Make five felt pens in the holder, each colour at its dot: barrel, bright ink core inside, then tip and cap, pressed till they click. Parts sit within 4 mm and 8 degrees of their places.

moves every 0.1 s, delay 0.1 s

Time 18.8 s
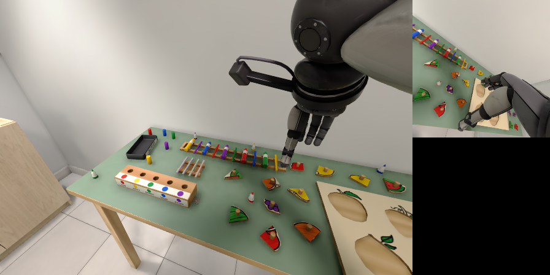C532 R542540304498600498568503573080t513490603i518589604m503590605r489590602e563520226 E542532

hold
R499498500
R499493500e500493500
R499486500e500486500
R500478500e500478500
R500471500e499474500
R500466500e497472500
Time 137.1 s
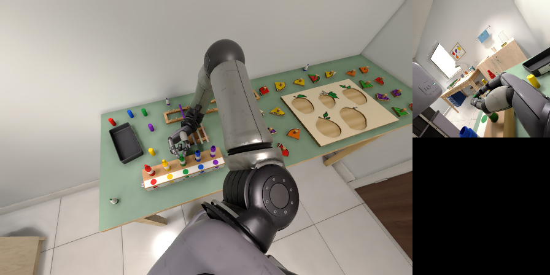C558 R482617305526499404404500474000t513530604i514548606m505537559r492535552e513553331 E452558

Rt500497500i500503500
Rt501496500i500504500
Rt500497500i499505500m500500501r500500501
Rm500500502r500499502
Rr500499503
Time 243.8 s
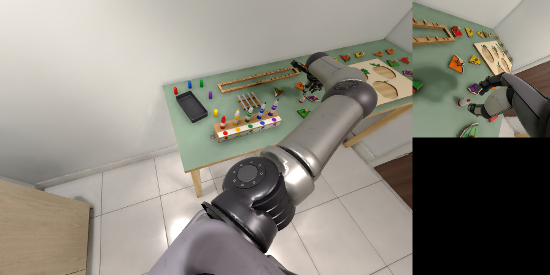C558 R621627389500600500591500542029t512518605i520560605m505560605r492534555e578562309 E452558

R498522499t501506499i499497499m500498499
R498522499t500503500i500497500m500498500
R498520499t500505499i500498500m500498500
R499516499t500499500i500500501m500499500
R499511499500500500500
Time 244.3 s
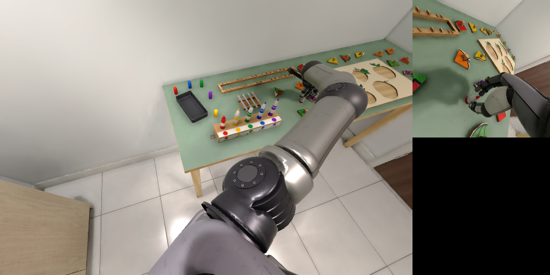C558 R621636389500600500591500542020t513524604i520556605m505557605r492534555e577565311 E452558

hold
hold
Rt500503500i500494499m500497500
Rt500504500i500493499m500496500
hold
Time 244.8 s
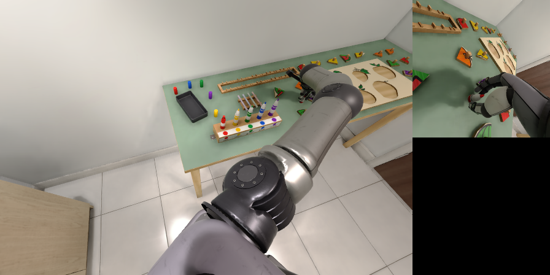C558 R621638389500600500591500542016t513524604i520553605m505554605r492534555e576566312 E452558

Rt500503500i500495500m500496500
Rt500503500i500496500m500496500
Rt500503500i500496500m500496500
Rt500504500i500495500m500496500
Rt500499500i500496500m500496500
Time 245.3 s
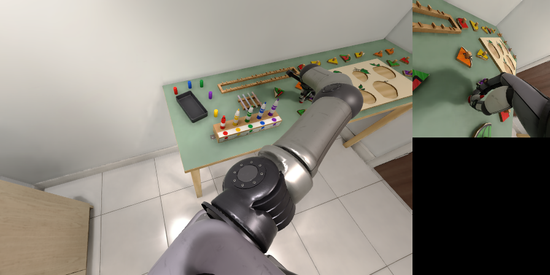C558 R621638389500600500591500542008t513527604i520547606m505549605r492534555e576566312 E452558

Rt500505499i499498499m500499499
Rt501511496i499497498m500497498r500500498
R499499500t502517494i498495497m499495497
Rr500500497
Ri498493498m499493497
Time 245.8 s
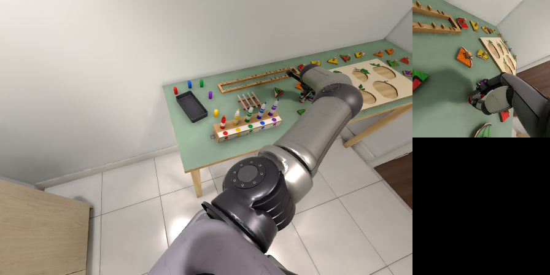C558 R621638389500600500591500542005t513530603i520547605m505549605r492534553e576566312 E452558

Rt501513496i499492497r500500498
Rt501512496r500500498
Rr500500498
hold
R499494499r500500498
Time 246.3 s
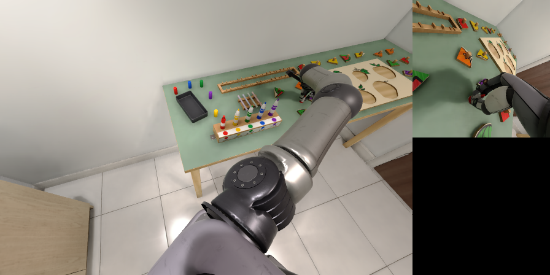C558 R621638389500600500591500542004t513530604i520546605m504548605r492534550e576566312 E452558

R499486499
R499476499
R498466499t500513496r500501498
R499458499
R499453499
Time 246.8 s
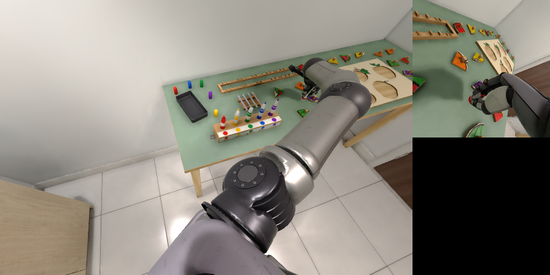C558 R621628389500600500591500542004t512530604i520545605m504548605r492535547e578562309 E452558

R499455500
R499461499t501513495r500501500
R499472499
R499484499
hold
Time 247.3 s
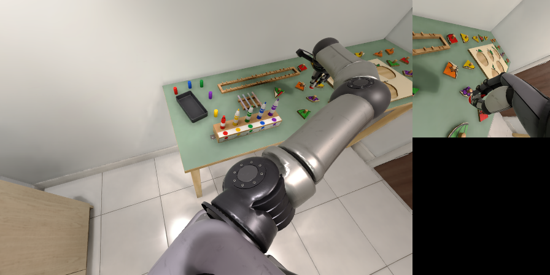C558 R621614389500600500591500542004t512530604i520545605m504548605r492536547e580558306 E452558

R499497500
hold
hold
B500501499
B498506490
B495516473
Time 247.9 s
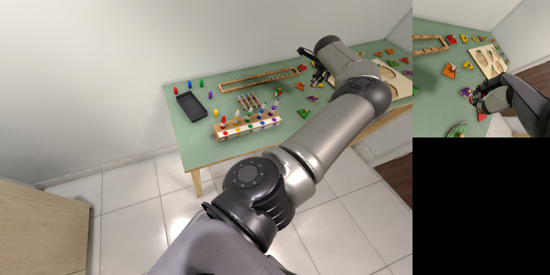C558 R621614389500600500591500542004t512530604i520545605m504548605r492536547e580558305 E452558

B493527455
B491536442
B490539436
B490538438
Rm501492496 B492532447
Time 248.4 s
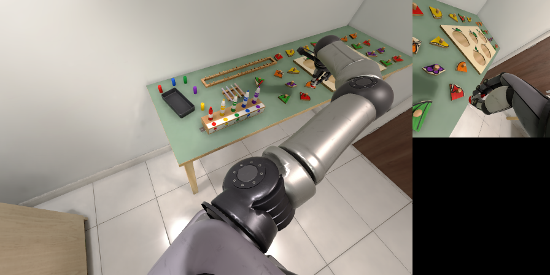C558 R621613389500600500591500542004t512530604i520545605m504548605r492536547e581558303 E452558

B495522463
B498510482
hold
hold
hold
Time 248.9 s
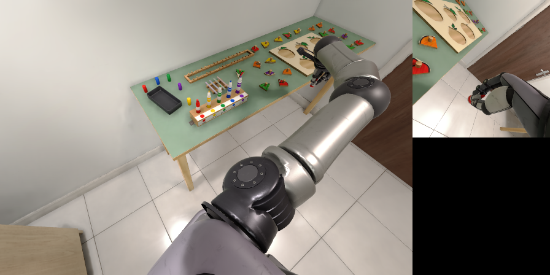C558 R621614389500600500591500542005t512530604i520545605m506549605r492536547e579558307 E452558

R499497497500500500500
hold
hold
Rt502513495
hold
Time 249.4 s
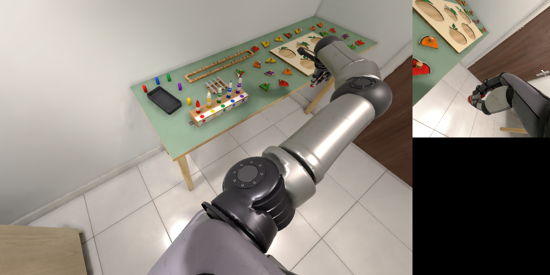C558 R621614389500600500591500542005t512529604i520545605m506549605r492536547e580558306 E452558

hold
R498488499
R497477499
R488464497497499503500
R476458495495498506500
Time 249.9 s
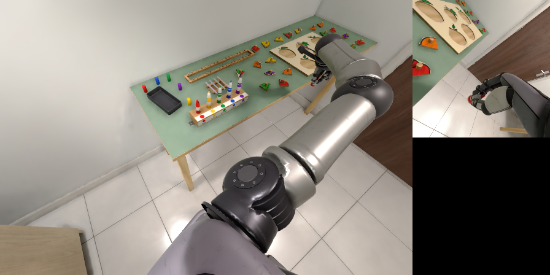C558 R621610389500600500591500542005t513529604i520545605m506549605r492536547e580556305 E452558

R460459493492496509500
R448465491490494510500
R439473489489493510500t503513496
R434480488490492509500
R432485487491491507500
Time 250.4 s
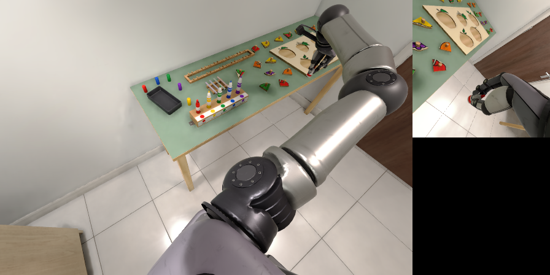C558 R603596386488599488587516547005t513529604i520545605m506548605r492536547e579551304 E452558

R431488486492490506500
R430492486494490505500
R429494486495490504500
R429496486496490502500
R429497486497490501500
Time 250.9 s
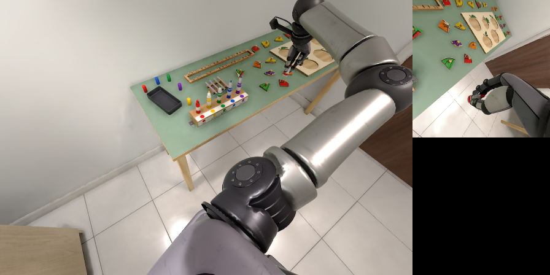C558 R575592380484596477578527556005t514529604i520545605m506548605r492536547e579549303 E452558

R429499486499489500500
R429500486501489500500
R429502486502489499500
R430503486503489499500
R429505485505489498500e488526524
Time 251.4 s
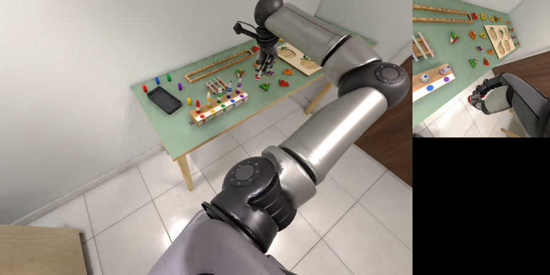C558 R547592375488596474569526567005t514529604i520545605m506548605r492536547e577551307 E452558

R430506485506490497500e484539529
R429507485509490497500e478547533
R430509485510490497500
R430511485512490497500
R431514484513491496500
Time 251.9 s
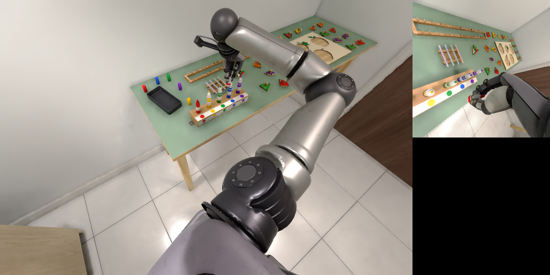C558 R519595370496598483559516579005t514529604i520545605m506548605r492536547e568567320 E452558

R436520484515491496500e464525524
R442524486515492496500e469513519
R458526489513493497500e480503511
R473525492509496498500e487501507
R487518496
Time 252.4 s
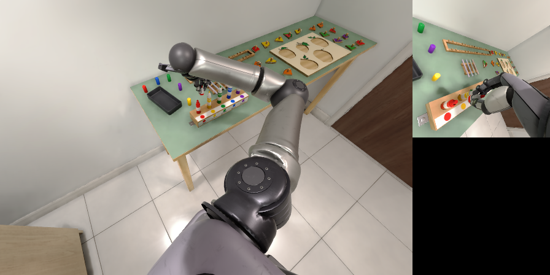C558 R496604365502600502550497586005t514529604i520545605m506548605r492536547e556574327 E452558

hold
hold
hold
hold
hold
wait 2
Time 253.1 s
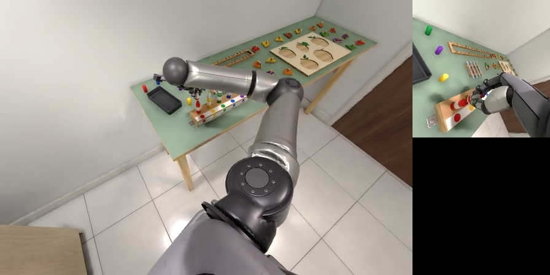C558 R494608365503600505550494587005t514529604i520545605m506548605r492536547e555574328 E452558

R501499499
hold
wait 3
R499501500499500500500
R500502500496500501500
R500504500495500501500t501514495i498495498
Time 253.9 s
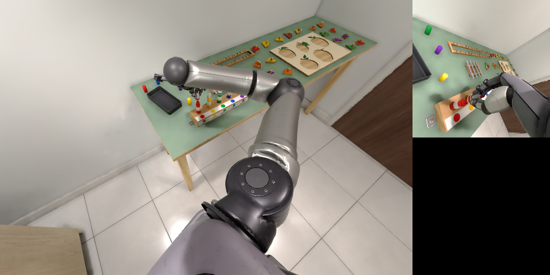C558 R494608365503600504550496587005t514529604i520545605m506548605r492536547e555574327 E452558

R500505500
R500506500498500500500
R500507499
R500507499
R500507499
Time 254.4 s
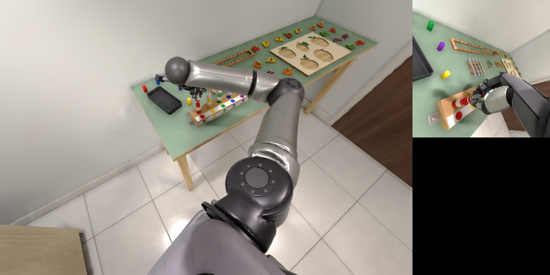C558 R494611365502600500550499587005t513529604i520546605m506548605r492536547e555575327 E452558

R499506499
R499506499
R499505499
hold
R500502499
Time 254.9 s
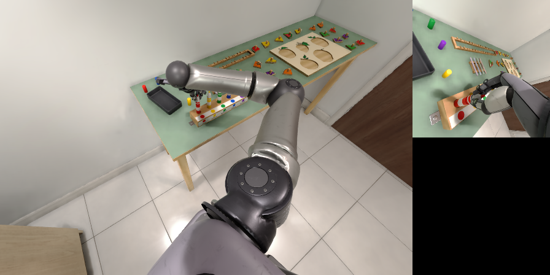C558 R494613365502600500550499587005t513529604i520546605m506548605r492536547e555575327 E452558

hold
hold
R500505499
R500508499
R500511499
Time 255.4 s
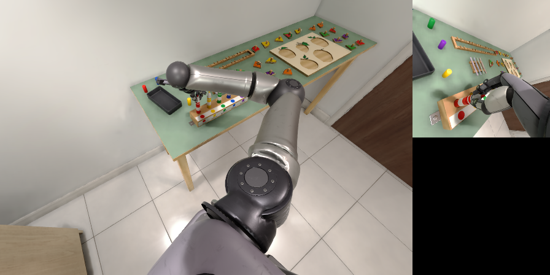C558 R495614365502600500550499587005t513529604i520546605m506548605r492536547e556575327 E452558

R500513499499500500500
R500515500
R500516500
R500518499i499493498m499494498
R499520499
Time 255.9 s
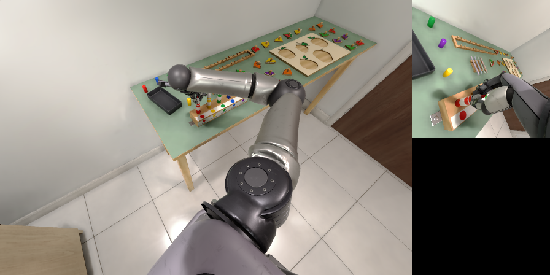C558 R495616366501600501550499587005t513528604i520545605m506547603r492536547e556575328 E452558

R499520499
hold
hold
R499509499
R499501499t501512496i498496498m500496500
R499500499t500504499i499499499m500498500
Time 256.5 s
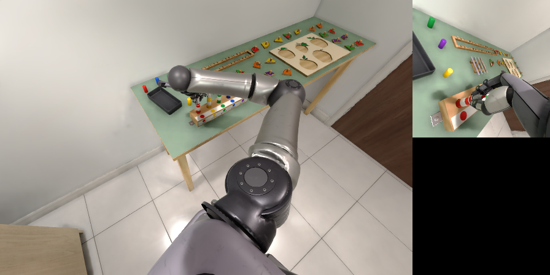C558 R495616366501600501550499587005t513528604i520544605m505547602r492536547e556575328 E452558

R499500499t500499500i500501500m500500499
Rt500498500i501501500m500502499
Rt500497500i501503500m500504500
R500500499t500496500i500504500m500505500
Rt500494500i501512500m500508502r500499504
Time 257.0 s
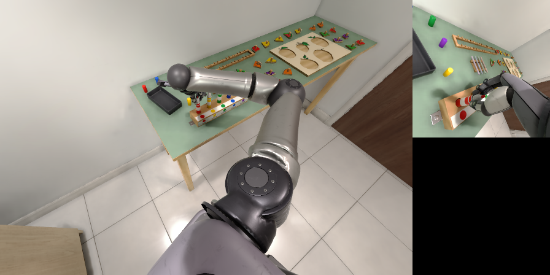C558 R495615365502600499550500587011t513525604i521547605m505550602r492536547e556575327 E452558

Rt500497500i499511500m500506502
Ri499507500m500504502r500499505
Rr500499504
R499498499m500501501r500499504
R499492499
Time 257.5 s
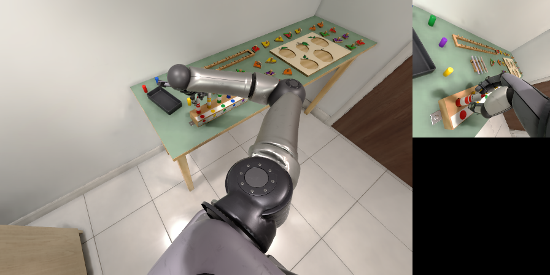C558 R495615365502600499550500587023t513521604i520558605m506557604r492534553e556575327 E452558

R499484499
R500475500
R500469500
R500468500
R499472499
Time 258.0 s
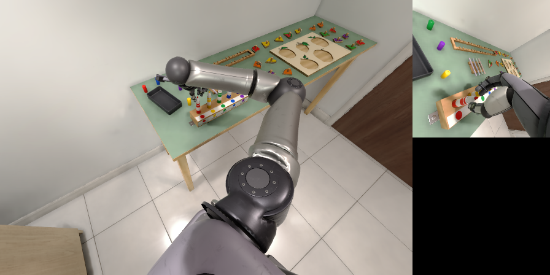C558 R495608365502600499550500587024t513521604i520558605m506558605r492534555e555573327 E452558

R499481499
hold
hold
hold
hold
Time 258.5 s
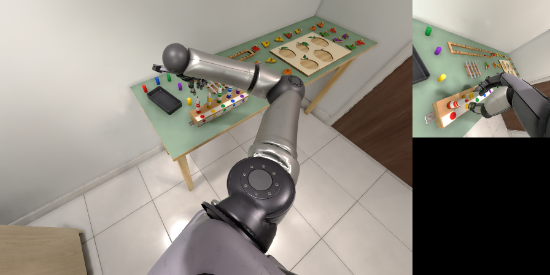C558 R495602365502600499550500587024t513521604i520558605m506558605r492534555e555572328 E452558

B503502500
B513507500
B526514500
B539521500
B548527500
B554530500
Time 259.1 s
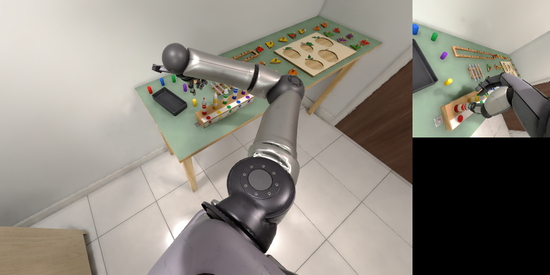C558 R494602365502600499550500587024t513521604i520558605m506558605r492534555e550573329 E452558

B554530500
B549527500
B541523499
B530517499
B516509500
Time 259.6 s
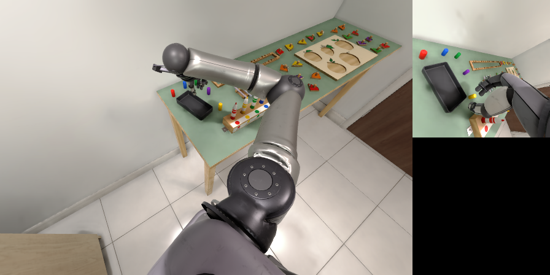C558 R495602365502600499550500587024t513521604i520558605m506558605r492534555e554572328 E452558

hold
hold
hold
hold
hold
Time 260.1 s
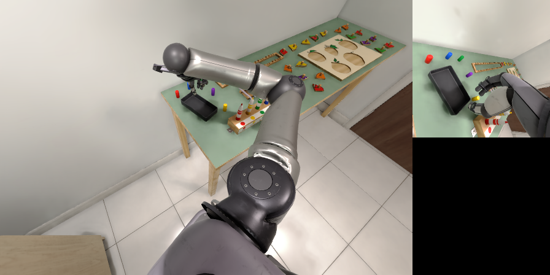C558 R495602365502600499550500587024t513521604i520558605m506558605r492534555e554573328 E452558

hold
hold
R499488500t500496500i500503500m500503500
R496478503
R486473516
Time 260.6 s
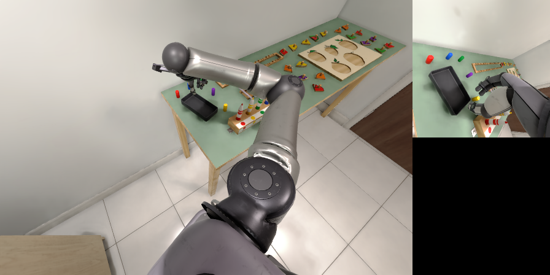C558 R494599365502600499550500587028t513519604i520560605m506560605r492534555e554572328 E452558

R474478530
R463490544500500501500
R457504551
R456517552
R458528550502499501500
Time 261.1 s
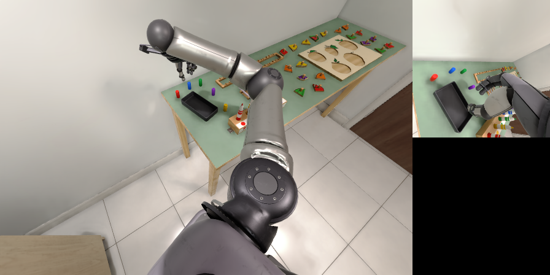C558 R481596382501600498550501587030t513517604i520561605m506561605r492534555e537570333 E452558

R462539546
R467548540e458507501
R475555531e465511499
R482557521e473514498
R490550512501500501500e483517498
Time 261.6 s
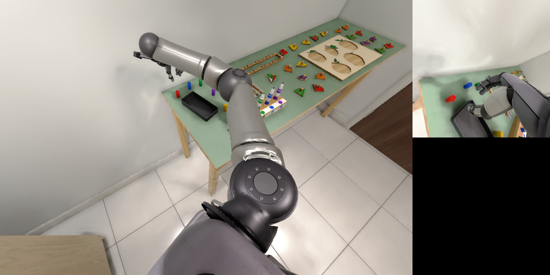C558 R469615397501600499549500587030t513517604i520561605m506561605r492534555e520574334 E452558

R495539505e491516498
R498523502
hold
R500503499
hold
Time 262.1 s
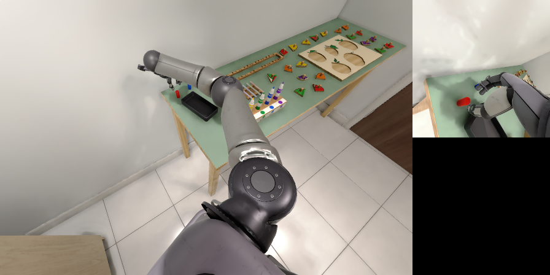C558 R467625399500600500550500587030t513517604i520561605m506561605r492534555e518578334 E452558

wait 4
R500498498
hold
hold
hold
R501507499
R501515499t500503500i500498500m500498500
R501521499t500504500i500500501
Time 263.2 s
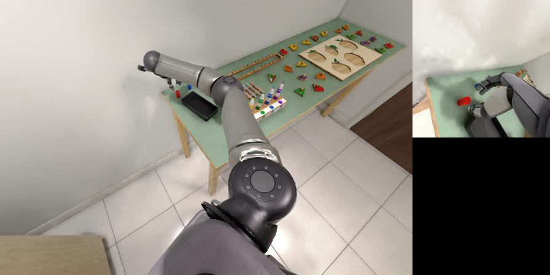C558 R468626399500600500549500587030t513517604i520561605m506561605r492534555e518578334 E452558

R500522499t500502500i500498500
R500519499t500504500m500498500
R500516499t500509498i499495499m500495499r500500498
R500510499t500502500i500499500m500499500r500500501
Rt499497501m500501501r500500501
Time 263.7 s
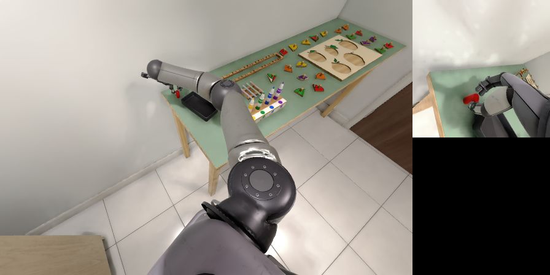C558 R468635399500600500550500587018t513525604i519557605m506556605r492534554e517581333 E452558

hold
Rt500502500i500498500m500496500
Rt500506500i500497501m500494500
Ri500496501m500494500
Rt500505500i500495500m500495500
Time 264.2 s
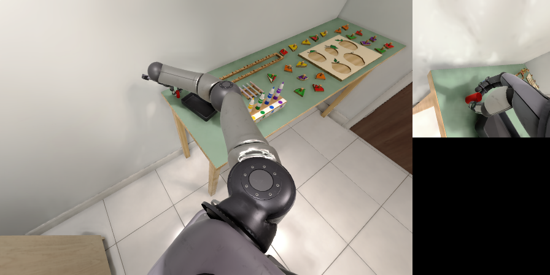C558 R468636399500600500550500587016t513525605i520556606m506553606r492534556e517581333 E452558

Rt500500499i500493500m500499500
Ri500494499
Rt500505499i500498499m500497499
Rt501513497i499498498m499494497r500500498
Rm499495498
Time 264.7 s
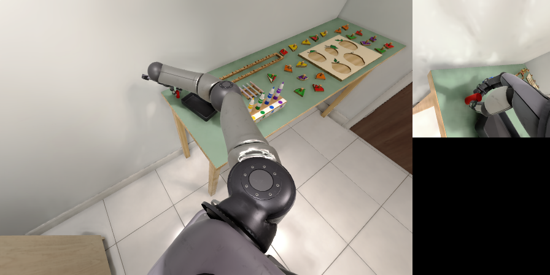C558 R468636399500600500549500587012t512526604i520551605m506551606r492534556e517581333 E452558

Rt501512497i499496499m500494498r500500497
Ri499494499
Rm500493497r500500498
Rt501512496i499494498r500500498
Rr500500498
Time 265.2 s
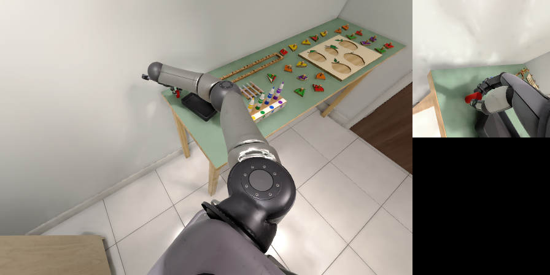C558 R468636399500600500549500587011t513528605i520551606m506551606r492534552e517581333 E452558

Ri499494498r500500498
Rt501513496r500500498
Rr500500498e500491501
Rm500493497r500501498e498483502
Ri499493498e496477502
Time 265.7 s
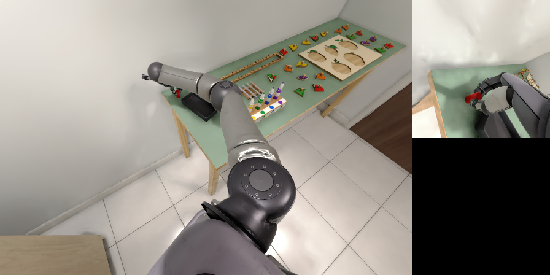C558 R468636399500600500549500587010t513528604i520552605m505551605r492534549e517579333 E452558

Rt501514496e495475501
Rt500514495m499492497r500501499e493477501
hold
Rt501515495
Rm500492496e489479497
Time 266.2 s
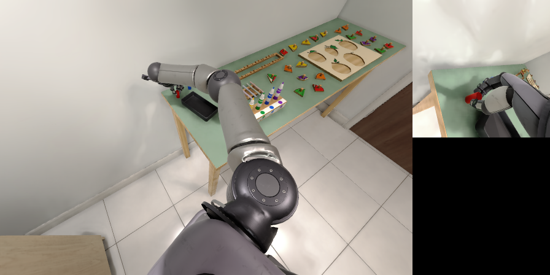C558 R468636399500600500550500587010t513528604i520551605m505551606r492536547e515572334 E452558

Ri498492497e482469496
R500498499e480467494
Re480473493
Re482478492
Re481480491
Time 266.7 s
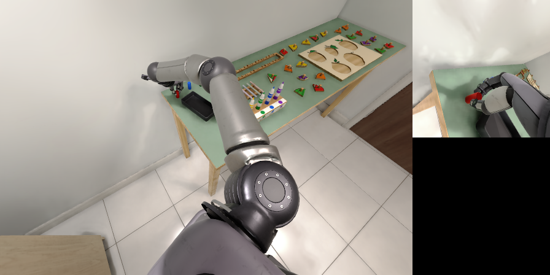C558 R467636399500600500549500587010t513528605i519551605m506550605r492536547e508560331 E452558

Re480484491
Re478486490
Re478487489
Re476489488
Re476491487
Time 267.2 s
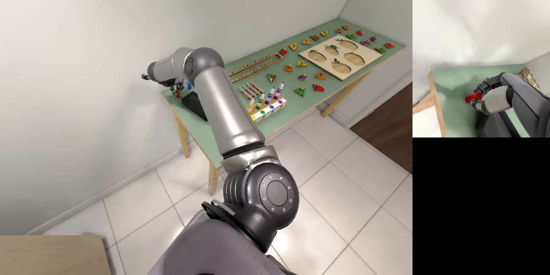C558 R468636399500600500549500587010t513528605i519551605m506550605r492536547e499554327 E452558

Re475494487
Re476496487
Re477498487
Ri499493498e477500486
Rt500516494e478502486
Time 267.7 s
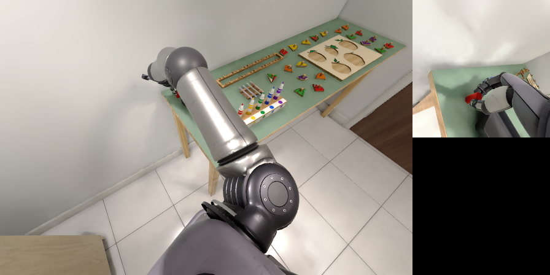C558 R468636399500600500549500587010t513528605i519551605m506550605r492536547e490553322 E452558

R500494499e481500487
R500484499
R501472499
R503458497
R508448494500502500500
